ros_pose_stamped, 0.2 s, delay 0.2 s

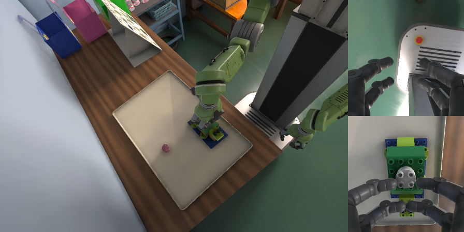R 440 -75 857, 2 -2 -100, -100 4 -2, 25, tips 18 -19 129, 18 21 130, -18 8 127, -18 -8 128. L 125 192 559, 0 0 -100, 11 -99 0, 40, tips 18 28 146, 18 -28 146, -18 -28 146, -18 28 146. Base. Camera 640 134 1516, -16 -43 -89, -76 62 -17
right_pose: {position: {x: 0.4404, y: -0.0752, z: 0.8574}, orientation: {x: -0.692, y: 0.722, z: -0.016, w: 0.000}}
right_gripper: {position: 0.0247}
right_thumb: {thumb_x: 0.0182, thumb_y: -0.0193, thumb_z: 0.1286}
right_index: {index_x: 0.0184, index_y: 0.0214, index_z: 0.1296}
right_middle: {middle_x: -0.0184, middle_y: 0.0080, middle_z: 0.1274}
right_ring: {ring_x: -0.0184, ring_y: -0.0082, ring_z: 0.1276}
left_pose: {position: {x: 0.1246, y: 0.1922, z: 0.5595}, orientation: {x: 0.998, y: 0.055, z: -0.001, w: 0.001}}
left_gripper: {position: 0.0396}
left_thumb: {thumb_x: 0.0184, thumb_y: 0.0279, thumb_z: 0.1462}
left_index: {index_x: 0.0184, index_y: -0.0277, index_z: 0.1464}
left_middle: {middle_x: -0.0184, middle_y: -0.0277, middle_z: 0.1464}
left_ring: {ring_x: -0.0184, ring_y: 0.0277, ring_z: 0.1464}
base: {forward: 0.0000, left: 0.0000, turn_left: 0.000}

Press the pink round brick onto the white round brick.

right_pose: {position: {x: 0.4845, y: -0.0795, z: 0.8686}, orientation: {x: -0.737, y: 0.676, z: -0.010, w: 0.000}}
right_gripper: {position: 0.0263}
right_thumb: {thumb_x: 0.0182, thumb_y: -0.0203, thumb_z: 0.1308}
right_index: {index_x: 0.0184, index_y: 0.0215, index_z: 0.1308}
right_middle: {middle_x: -0.0184, middle_y: 0.0198, middle_z: 0.1304}
right_ring: {ring_x: -0.0184, ring_y: -0.0200, ring_z: 0.1305}
left_pose: {position: {x: 0.1243, y: 0.1922, z: 0.5593}, orientation: {x: 0.998, y: 0.055, z: -0.001, w: 0.001}}
left_gripper: {position: 0.0401}
left_thumb: {thumb_x: 0.0184, thumb_y: 0.0282, thumb_z: 0.1462}
left_index: {index_x: 0.0184, index_y: -0.0282, index_z: 0.1464}
left_middle: {middle_x: -0.0184, middle_y: -0.0282, middle_z: 0.1464}
left_ring: {ring_x: -0.0184, ring_y: 0.0282, ring_z: 0.1464}
